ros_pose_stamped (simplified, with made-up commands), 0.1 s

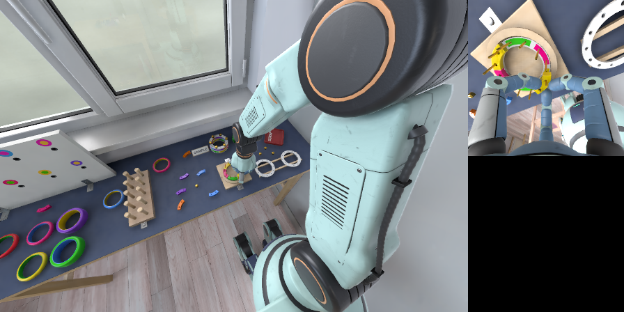R 314 32 39, -5 4 -100, -88 -48 2, 12, tips 0 -16 132, 11 7 131, -10 7 132. Base. Camera 43 182 640, 51 -22 -83, -39 -92 0
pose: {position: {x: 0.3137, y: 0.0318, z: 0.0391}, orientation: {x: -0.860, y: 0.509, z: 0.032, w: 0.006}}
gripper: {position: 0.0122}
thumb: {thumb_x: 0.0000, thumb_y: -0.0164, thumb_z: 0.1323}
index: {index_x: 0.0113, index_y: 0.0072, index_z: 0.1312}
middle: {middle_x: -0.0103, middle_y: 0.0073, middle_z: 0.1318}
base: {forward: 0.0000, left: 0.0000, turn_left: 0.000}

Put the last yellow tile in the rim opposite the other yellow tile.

pose: {position: {x: 0.3141, y: 0.0314, z: 0.0341}, orientation: {x: -0.860, y: 0.509, z: 0.031, w: 0.007}}
gripper: {position: 0.0000}
thumb: {thumb_x: 0.0000, thumb_y: -0.0100, thumb_z: 0.1282}
index: {index_x: 0.0103, index_y: 0.0026, index_z: 0.1292}
middle: {middle_x: -0.0098, middle_y: 0.0021, middle_z: 0.1298}
base: {forward: -0.0001, left: 0.0002, turn_left: 0.000}
